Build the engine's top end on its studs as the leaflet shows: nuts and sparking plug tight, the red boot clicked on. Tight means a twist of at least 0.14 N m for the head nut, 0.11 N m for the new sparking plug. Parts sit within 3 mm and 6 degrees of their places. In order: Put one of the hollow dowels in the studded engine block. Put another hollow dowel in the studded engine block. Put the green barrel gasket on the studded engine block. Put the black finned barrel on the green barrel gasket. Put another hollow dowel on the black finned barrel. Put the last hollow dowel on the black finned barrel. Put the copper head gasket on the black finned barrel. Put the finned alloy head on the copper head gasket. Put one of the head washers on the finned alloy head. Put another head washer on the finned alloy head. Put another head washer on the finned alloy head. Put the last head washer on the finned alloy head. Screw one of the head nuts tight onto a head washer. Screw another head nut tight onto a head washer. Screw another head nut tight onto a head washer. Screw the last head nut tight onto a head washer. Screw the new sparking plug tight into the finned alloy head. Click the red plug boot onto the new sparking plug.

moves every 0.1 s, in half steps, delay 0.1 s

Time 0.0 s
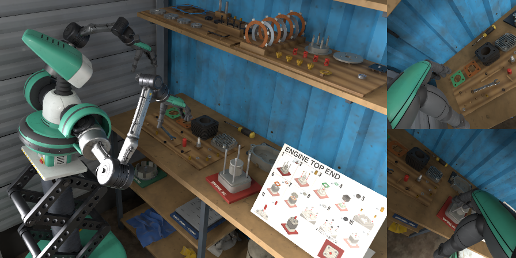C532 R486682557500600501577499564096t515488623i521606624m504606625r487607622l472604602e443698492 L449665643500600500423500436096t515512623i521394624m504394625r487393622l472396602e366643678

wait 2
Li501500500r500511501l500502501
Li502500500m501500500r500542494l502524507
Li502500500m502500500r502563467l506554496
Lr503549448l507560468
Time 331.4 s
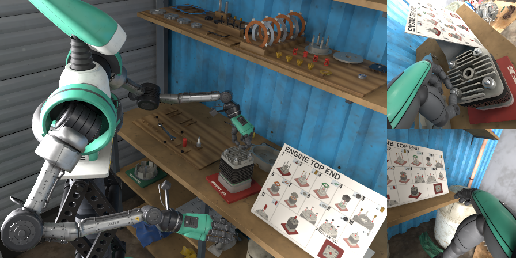C532 R524720456547581536588460474096t515479618i521615619m504616620r488616616l472611597e402681413 L558719571505600501429503570004t517468607i518441608m507456565r490457558l479459552e459681602

Lt500502500m500500501
Lt500503500i500498499
Lt500504500i499494500m500501504r500502503l500502502
Lm500500506r500502504l500502503
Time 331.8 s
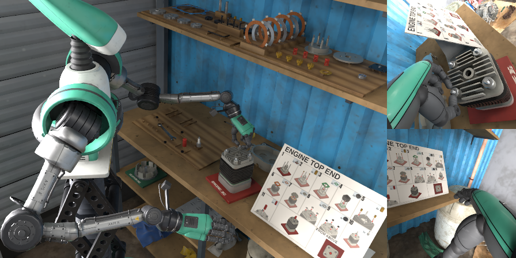C532 R524720456547581536588460474096t515479618i521615619m504616620r488616616l472611597e402681413 L558719571505600501429503570006t517469607i518440607m507456565r490457558l479459552e459681602

Lt500501500m500500506r500500504l500501502
Lm500500504r500500504l500500502
Lm500500503
Ll500500502
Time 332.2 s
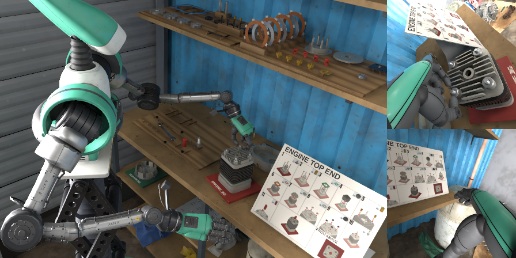C532 R524720456547581536588460474096t515479618i521615619m504616620r488616616l472611597e402681413 L558719571505600501429503570011t517472607i517434608m507457572r490459563l478460555e459681602

Lr500500502
Ll500500502
hold
L500490500r500501501l500500502
L498476501t500501500l501501502
L492474506
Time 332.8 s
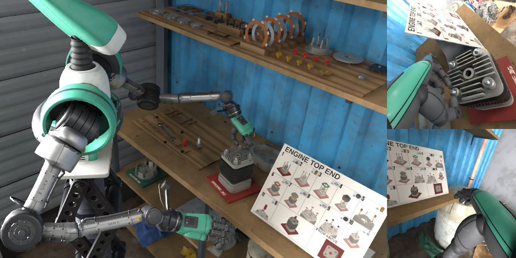C532 R524720456547581536588460474096t515479618i521615619m504616620r488616616l472611597e402681413 L558719571505600501429503570011t517472607i517434608m507456574r490459566l478460558e459681602

L483480511500496500500
L464484525500490500500
L444482542500484500500
L424488559500478503500
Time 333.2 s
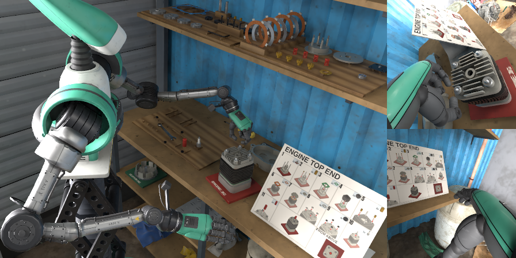C532 R525720456547581536588460474096t515479618i521615619m504616620r488616616l472611597e402681413 L555714574505600501426503568012t517472607i517434608m507456574r491460567l479461560e455681606

L410498571498474504500
L402516576500472503500
L399530578498470501500
L399536578498470501500
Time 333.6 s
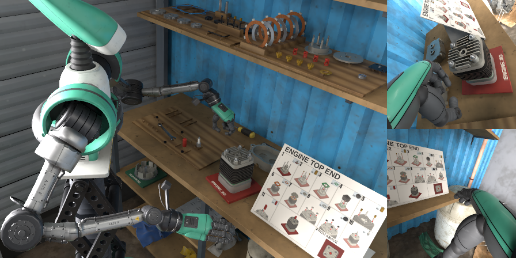C532 R524720456547581536588460474096t515479618i521615619m504616620r488616616l472611597e402681413 L537714588504600502415502553012t517472607i517434608m507456574r491460567l479461560e436684618

L400540577498470504500e380486528
L400542577498472504500e382484516
L400542577500472503500e385482503
L399542578500470503500e389482492
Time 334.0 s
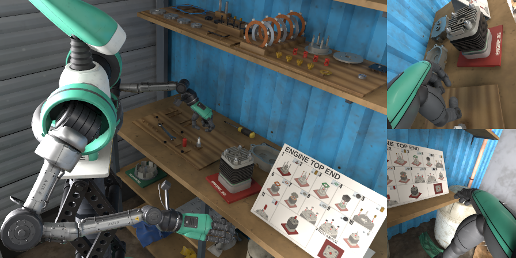C532 R524720456547581536588460474096t515479618i521615619m504616620r488616616l472611597e402681413 L513723606503600501405502531012t517472607i517434608m507456574r491460567l479461560e404680624

L400542577500470503500e394486477
L403548577500472503500e405492465
L404554576500472503500
L411566571500474503500
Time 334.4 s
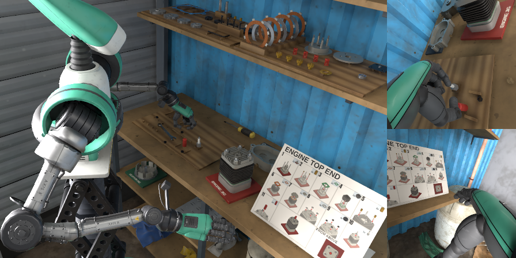C532 R524720456547581536588460474096t515479618i521615619m504616620r488616616l472611597e402681413 L493732622502600501401502511012t517472607i517434608m507456574r491460567l479461560e383678618

L420574563500476503500
L436572552500480503500
L451566539500486503500
L471548522500492500500
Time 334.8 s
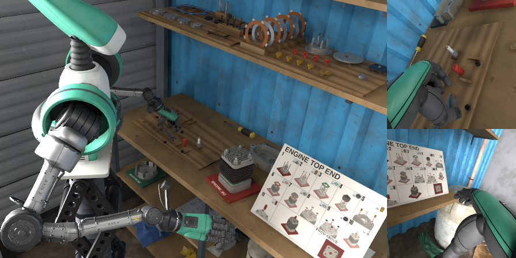C532 R524720456547581536588460474096t515479618i521615619m504616620r488616616l472611597e402681413 L479745634500600500400500496012t517472607i517434608m507456574r491460567l479461560e376678612

L485532510
L494516502501498502500
hold
L500500500
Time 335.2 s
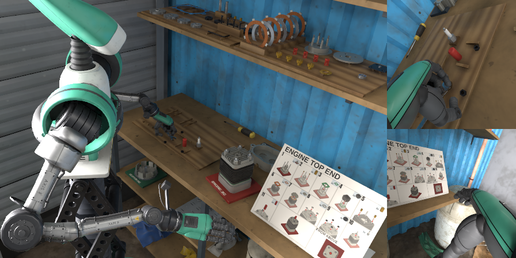C532 R524720456547581536588460474096t515479618i521615619m504616620r488616616l472611597e402681413 L474752637500600500400500492012t517472607i517434608m507456574r491460567l479461560e375679610

hold
hold
L502506496500496500500
L502514493500492500500
L502524490500490500500
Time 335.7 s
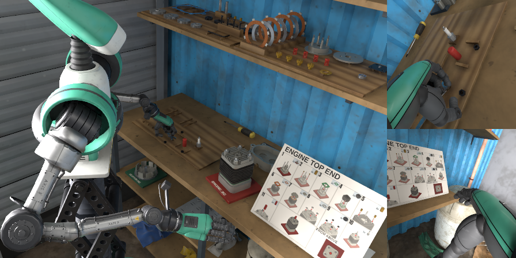C532 R524720456547581536588460474096t515479618i521615619m504616620r488616616l472611597e402681413 L475754636500600500401500489012t517472607i517434608m507456574r491460567l479461560e375680609

L501532489500490500500
L501530492
L502522496
L500512500
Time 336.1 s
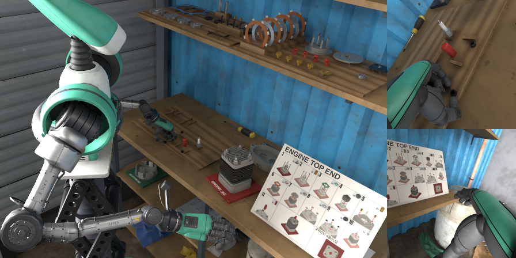C532 R524720456547581536588460474096t515479618i521615619m504616620r488616616l472611597e402681413 L475759634500600500401500485012t517472607i517434608m507456574r491460567l479461560e376683606

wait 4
L500502500
hold
Li500499501
hold
Lt500495500i500504501
hold
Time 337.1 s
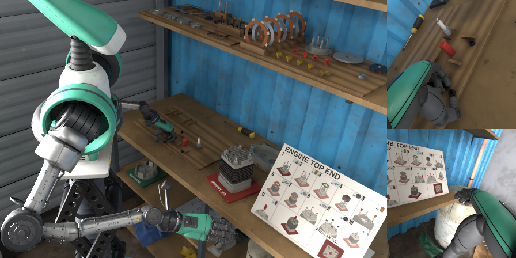C532 R524720456547581536588460474096t515479618i521615619m504616620r488616616l472611597e402681413 L475760634500600500401500485012t517472607i518434607m507456574r491460567l479461560e377684606

Li500505500
L497504500500500500500i501505500
Lt501499500i501505500
Lt500498499i500505500
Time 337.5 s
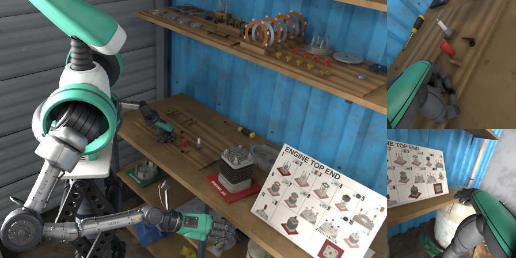C532 R524720456547581536588460474096t515479618i521615619m504616620r488616616l472611597e402681413 L475760634500600500401500485005t517467607i518439608m507456574r491460567l479461560e377684606

Lt500497500i500505501
Lt500501500i500501500
Lt500499499i500502499m500500499r500499498l500499499
L497504500t501497498i501503498m500500497r500500497l500500497
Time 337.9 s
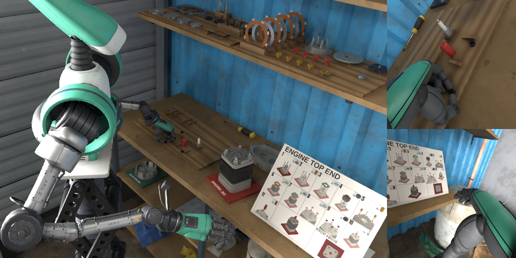C532 R524720456547581536588460474096t515479618i521615619m504616620r488616616l472611597e402681413 L475760634500600500401500485003t517467607i518441608m507456574r491460566l479461560e377684606

Ll501500497
Li501504499m500500497r500500497l501500497
Lt500497499m500500497r500500497l501500497
Lm500500497
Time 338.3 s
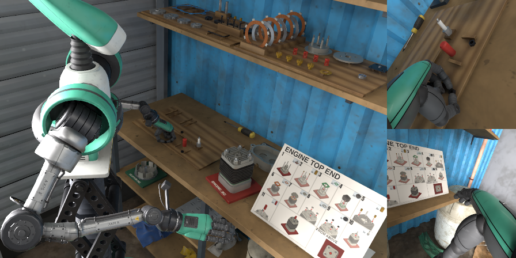C532 R524720456547581536588460474096t515479618i521615619m504616620r488616616l472611597e402681413 L475760635500600500401500485002t518466606i519442608m507456570r491460563l479461556e377684606

Li500504498m500500497r499500497l500500498
L499500498m500500497l500499498
L499496498m500500497
L500492500m500499498r500499499l500499499
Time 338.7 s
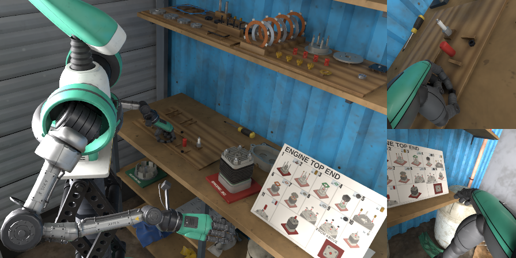C532 R524720456547581536588460474096t515479618i521615619m504616620r488616616l472611597e402681413 L475760634500600500401500485002t518466606i518442608m507456566r490460559l479460553e377684606

L501486502
L500482500
L503480497i501504498r500499499l500499499
L511476491
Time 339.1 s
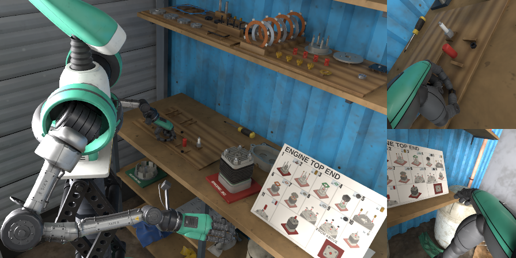C532 R524720456547581536588460474096t515479618i521615619m504616620r488616616l472611597e402681413 L475757634500600500401500485002t518466606i518442608m507455565r490459559l479460553e376683606

L523468478
L537458460500502500500r500499499
L553448445500504500500
L565442434500504500500
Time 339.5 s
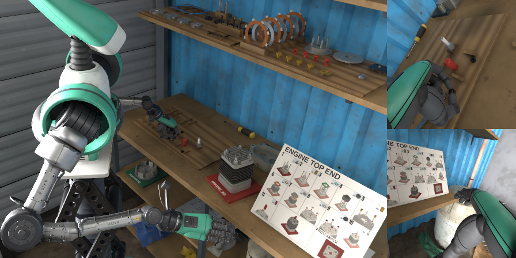C532 R524720456547581536588460474096t515479618i521615619m504616620r488616616l472611597e402681413 L482748627500600500401500486002t518466606i519442608m507455565r490458557l478459552e378685605

L571442426500504500500
L576442422500504500500
L577442421500504500500
L576444422500504500500
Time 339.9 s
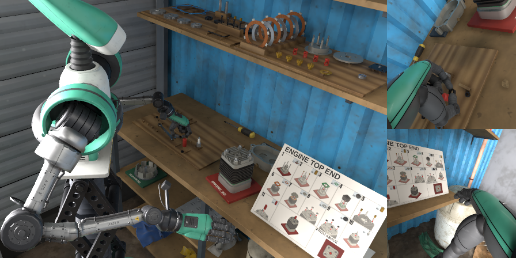C532 R524720456547581536588460474096t515479618i521615619m504616620r488616616l472611597e402681413 L496738613500600500401500489002t518466606i519442608m507455565r490458557l478459552e386690605

L576446422500506500500
L579448420499506498500
L580452419499506498500
L580456419
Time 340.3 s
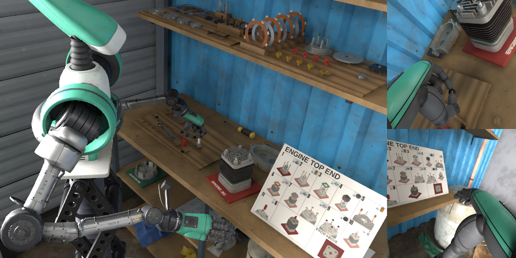C532 R524720456547581536588460474096t515479618i521615619m504616620r488616616l472611597e402681413 L512727596500600500400500493002t518466606i519442608m507455565r490458557l478459552e403696604

L582460417500504500500
L581462416500506500500
L579462417
L573466425499504498500
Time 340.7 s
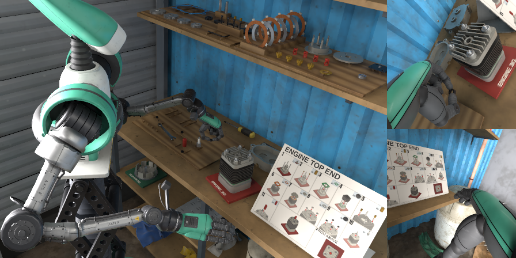C532 R524720456547581536588460474096t515479618i521615619m504616620r488616616l472611597e402681413 L531717576499600500400499496002t518466606i519442608m507455565r490458557l478459552e431698596

L562472437499504498500
L546482453
L531490468499502498500
L517496483
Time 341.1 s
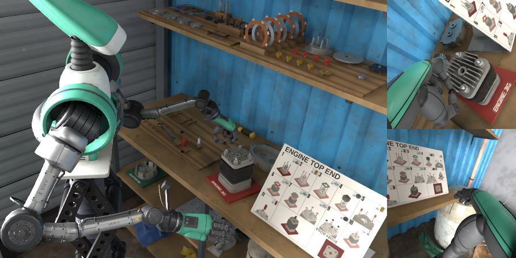C532 R525720456547581536588460474096t515479618i521615619m504616620r488616616l472611597e402681413 L542713565500600500400500499002t518466606i519442608m507455565r490458557l478459552e443696590

hold
hold
hold
hold
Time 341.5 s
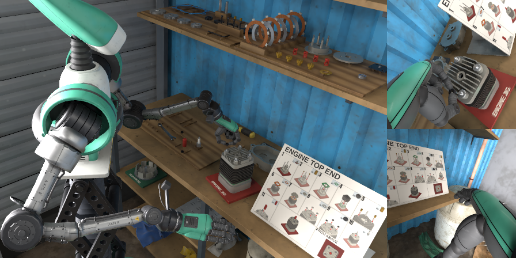C532 R524720456547581536588460474096t515479618i521615619m504616620r488616616l472611597e402681413 L543713564500600499400500499002t518466606i519442608m507455565r490458557l478459552e444696590

L499508496
L499516493501500502500
L498518491
L500516494
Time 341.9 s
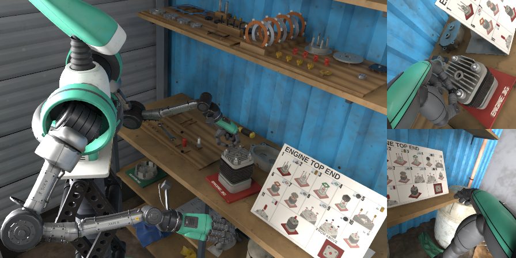C532 R524720456547581536588460474096t515479618i521615619m504616620r488616616l472611597e402681413 L543715564499600500400499499002t518466606i519442608m507455565r490458557l478459552e443697589

L500510497
hold
hold
L500500500
L501504502
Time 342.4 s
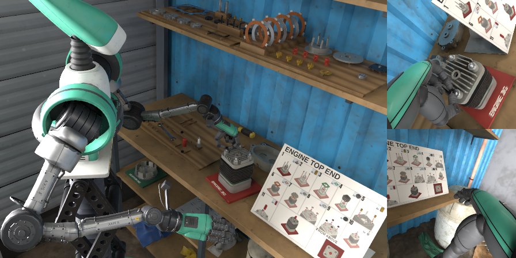C532 R524720456547581536588460474096t515479618i521615619m504616620r488616616l472611597e402681413 L543717563499600500400499499002t518466606i519442608m507455565r490458557l478459552e443697589

L501508502
L501510502
L501508502
L500504500
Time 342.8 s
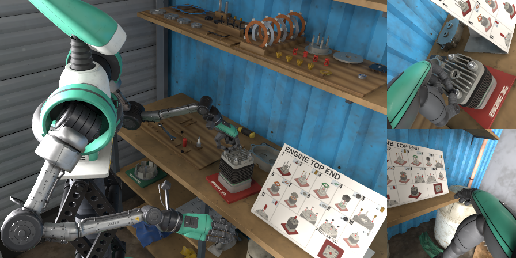C532 R524720456547581536588460474096t515479618i521615619m504616620r488616616l472611597e402681413 L543719563499600500400499499003t518466606i519442607m507455565r490458557l478459552e442697589

hold
hold
L500500500
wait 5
Lt500498499i500502499
Lt500499500i500501500
Lt500501500i500499500
Lt500502500i500498500
Lt500503500i500497500
Lt500503500i500497500
Li500497500m500500501r500500501l500500501
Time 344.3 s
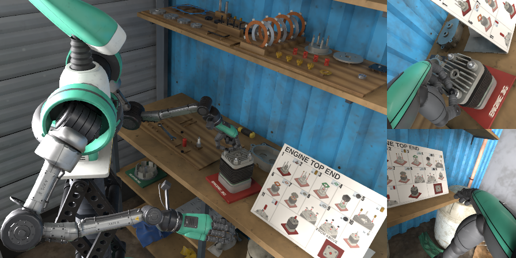C532 R524720456547581536588460474096t515479618i521615619m504616620r488616616l472611597e402681413 L543719563499600500400499499007t518469606i518439608m507455565r490458557l478459552e442697589

Li499498500m500501505r500501504l500500503
L493498504m500501507l500500503
L479498512t500499500l501502505
L478500511502500499500m499500504r500500502
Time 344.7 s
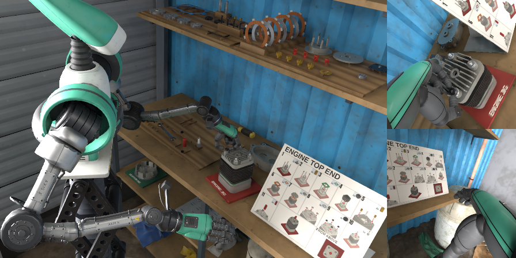C532 R525720456547581536588460474096t515479618i521615619m504616620r488616616l472611597e402681413 L541718564500600500400500499009t518470606i518436608m507456571r490459561l478459556e441698590

L489500496r500500502l500500502
L497500481r500500502l500500502
L495502473i501504499m500500501r500500502
L505502475i501505498
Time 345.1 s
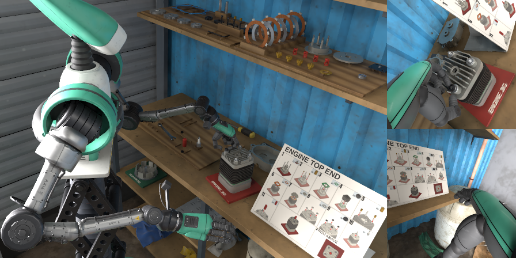C532 R525720456547581536588460474096t515479618i521615619m504616620r488616616l472611597e402681413 L540718562500600500400500498010t518469606i517433609m506456573r490459564l479460559e440698589

L531500484i501506498r500500502
L543498501r500501501
L523498515i499500500r500501501
L505500525i500499500
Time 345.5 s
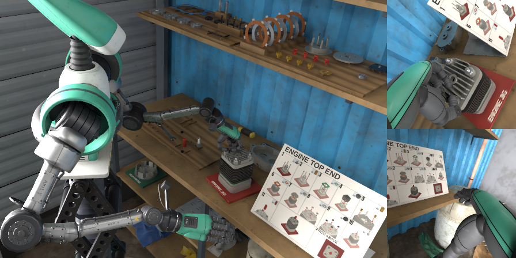C532 R524720456547581536588460474096t515479618i521615619m504616620r488616616l472611597e402681413 L545718561500600500400500499008t518471607i518438607m506457574r490460565l479460559e445697587

L503502531
L495502531500500500500t495499500
L467502526t494498500
L457504518t490498499
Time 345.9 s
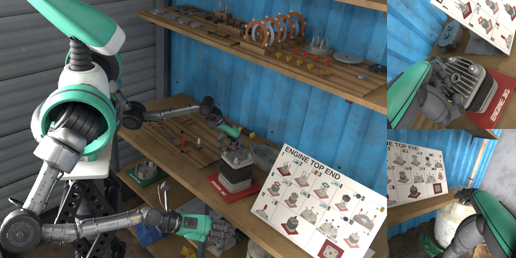C532 R524720455547580536588460474096t515479618i521615619m504616620r488616616l472611597e401681413 L544718563500600500400500499009t524471607i518437607m506456574r490460566l479460559e444696588

L475502495
L495500478t499500499i500501500
L497500469t502501500
L505500469
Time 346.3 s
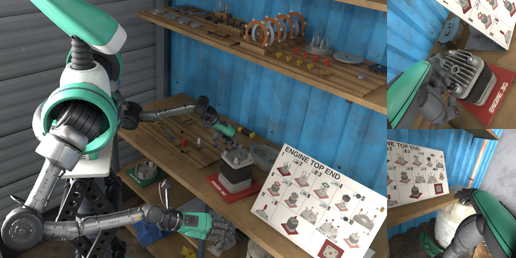C532 R525720456547581536588460474096t515479618i521615619m504616620r488616616l472611597e402681413 L540719563500600500400500498010t516469606i517433609m506456574r490460566l479460559e440698589

L530500480i501505499
L543498501
L524498516i500501500
L505500525
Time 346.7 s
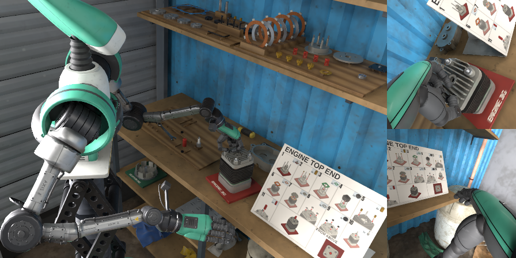C532 R524720455547581536588460474096t515479618i521615619m504616620r488616616l472611597e402681413 L546719560499600500400499499009t518471606i518437608m506456574r490460566l479460559e445697587

L502502530i500499500
L492502531t495498500
L467504526t494498500
L459504517t491498500
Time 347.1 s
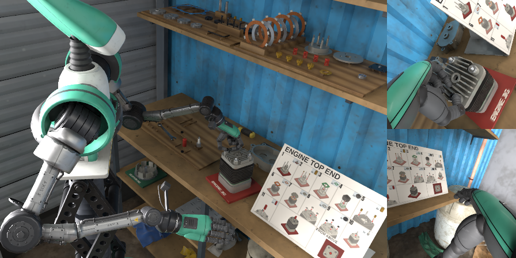C532 R524720455547580536588460474096t515479618i521615619m504616620r488616616l472611597e402681413 L543718564500600501400500499009t521470607i518436608m506456574r490460566l479460559e442697589

L475502495
L493500480t499500500
L495500470t501500500i500503499
L505500469
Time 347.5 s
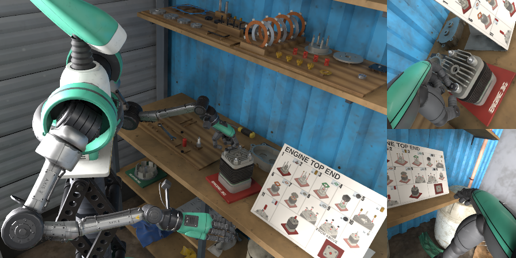C532 R525720456547581536588460474096t515479618i521615619m504616620r488616616l472611597e402681413 L540719564500600500400500498010t516469607i517433609m506456574r490460566l479460559e440698589

L531500481i501506498
L543498501
L524498516i500501500
L504500526i500499500
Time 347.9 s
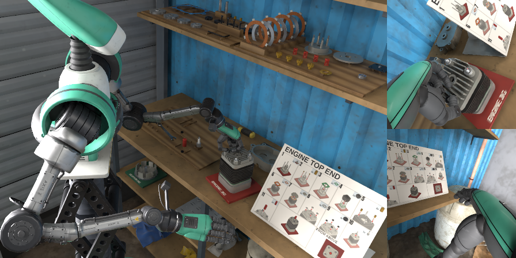C532 R524720455547581536588460474096t515479618i521615619m504616620r488616616l472611597e402681413 L546719560499600500400499499009t518471607i518438607m506457574r490460566l479460559e445697587

L502502533
L493502532
L470504526t494498499
L459506517t491498498
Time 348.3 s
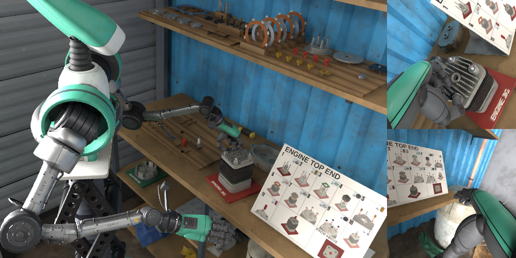C532 R524720455547580536588460474096t515479618i521615619m504616620r488616616l472611597e401681413 L544718563500600500400500499010t524471607i518436608m506456574r490460566l479460559e444696588

L476504494
L495500478t499500500
L495498470t501501501
L504498471
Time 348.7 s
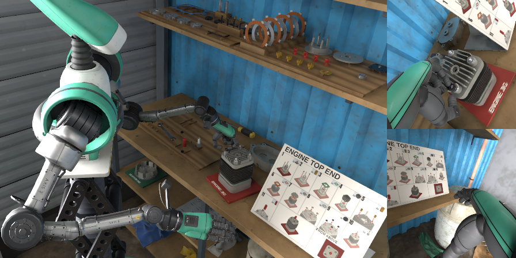C532 R525720456547581536588460474096t515479618i521615619m504616620r488616616l472611597e402681413 L540719564500600500400500499009t516469606i517433609m506456574r490460566l479460559e440698589

L531500481i501505498
L543500501i500504499
L524500516i500501500
L504500526
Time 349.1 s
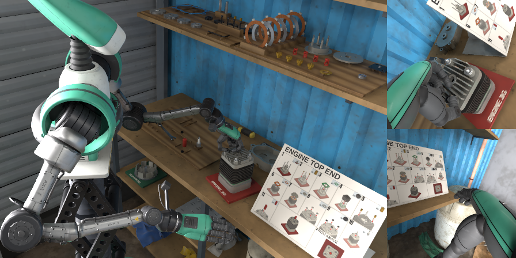C532 R524720455547581536588460474096t515479618i521615619m504616620r488616616l472611597e402681413 L546719560499600500400499499010t518471607i518437607m506457574r490460566l479460559e445697587

L503500531t499498499i500499500
L492500531t495498499
L467502526t494497499
L454502520t491497498
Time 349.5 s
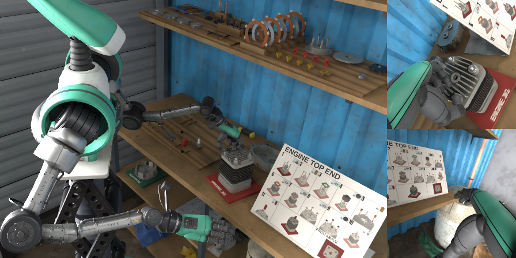C532 R524720455547580536588460474096t515479618i521615619m504616620r488616616l472611597e401681413 L544718563500600500400500499010t524472607i518436608m506457574r490460566l479460559e444697588

Lt495498499
L490500501t499500500
Lt501501501
Li500501500
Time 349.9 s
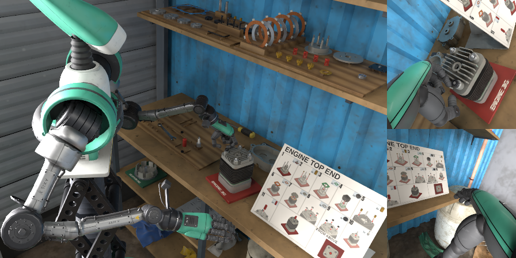C532 R524720456547581536588460474096t515479618i521615619m504616620r488616616l472611597e402681413 L539719566500600500400500499008t517469606i518435608m506456574r490460566l479460559e438698590

hold
L500500497i500502500
L502500487
L505500478
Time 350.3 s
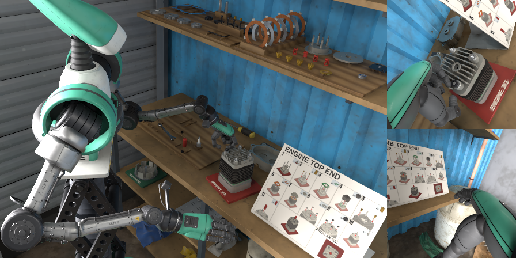C532 R524720456547581536588460474096t515479618i521615619m504616620r488616616l472611597e402681413 L540719566500600500400500499009t517470607i518436608m506457574r490460566l479460559e439698590

L503500469
L499500464
L518500474i501505498
L540498492i501506498
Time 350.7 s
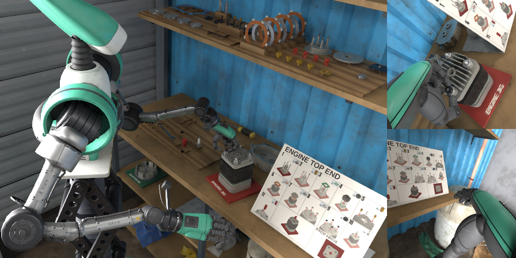C532 R525720456547581536588460474096t515479618i521615619m504616620r488616616l472611597e402681413 L541719561500600500400500499009t517470607i517435609m506457574r490460566l479460559e440698588

L535498510i500502499
L512500521i500499500
L502502530
L502502533
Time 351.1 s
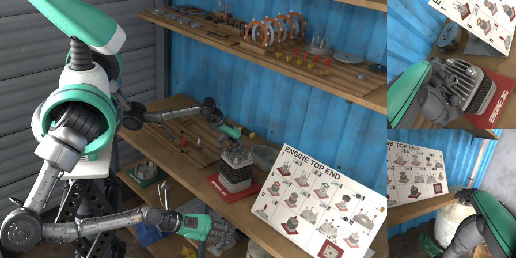C532 R524720455547581536588460474096t515479618i521615619m504616620r488616616l472611597e402681413 L546718562500600500400500499009t523471607i518437608m506457574r490460566l479460559e445696587

L481504527
L457506521t491498499
L464504510t490498499
L487500488t498499499
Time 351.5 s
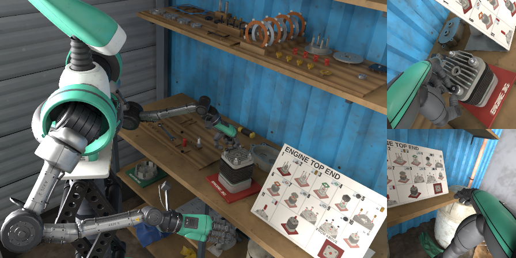C532 R525720456547581536588460474096t515479618i521615619m504616620r488616616l472611597e402681413 L540719565500600501400500499009t517470606i518436608m506456574r490460566l479460559e441698589

L495500473t501500500
L497500466
L518500475i501504499
L542500491t501500500i501506498
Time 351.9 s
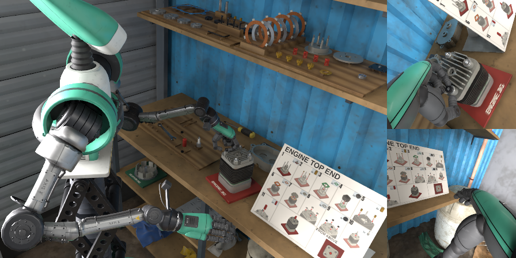C532 R525720456547581536588460474096t515479618i521615619m504616620r488616616l472611597e402681413 L540719561500600500400500499009t517469606i517434609m506456574r490460566l479460559e440698588

L535498510i500502499
L512498521
L502500530i499499500
L502502533t496499500i500499500
